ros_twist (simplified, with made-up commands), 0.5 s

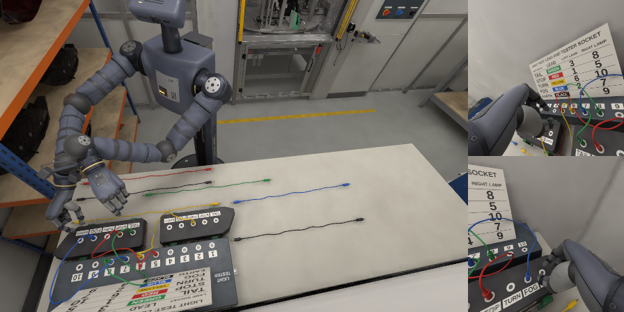R 720 56 145, 12 48 -87, 99 -9 9, 7, tips 15 31 124, 15 63 125, 6 44 71, -10 41 64, -21 39 58. L 622 205 264, 15 28 -95, -23 -92 -31, 6, tips 15 -31 124, 15 -62 125, 7 -44 75, -10 -40 66, -21 -39 59. Base. Camera 682 621 908, -55 -26 -79, -50 86 6

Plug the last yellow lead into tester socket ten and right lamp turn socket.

right_twist: {linear: {x: 0.011, y: -0.074, z: 0.041}, angular: {x: -0.63, y: -0.22, z: 0.29}}
right_gripper: {position: 0.007}
right_thumb: {thumb_x: 0.000, thumb_y: 0.000, thumb_z: 0.000}
right_index: {index_x: 0.000, index_y: 0.000, index_z: 0.000}
right_middle: {middle_x: 0.000, middle_y: 0.001, middle_z: 0.003}
right_ring: {ring_x: 0.000, ring_y: -0.001, ring_z: 0.005}
right_little: {little_x: 0.000, little_y: 0.000, little_z: 0.000}
left_twist: {linear: {x: -0.078, y: 0.057, z: -0.051}, angular: {x: 0.19, y: 0.38, z: -0.26}}
left_gripper: {position: 0.006}
left_thumb: {thumb_x: 0.000, thumb_y: 0.000, thumb_z: 0.000}
left_index: {index_x: 0.000, index_y: 0.000, index_z: 0.000}
left_middle: {middle_x: 0.000, middle_y: 0.000, middle_z: 0.000}
left_ring: {ring_x: 0.000, ring_y: 0.000, ring_z: 0.000}
left_little: {little_x: 0.000, little_y: 0.000, little_z: 0.000}
cmd_vel: {linear: {x: 0.000, y: 0.000}, angular: {z: 0.000}}
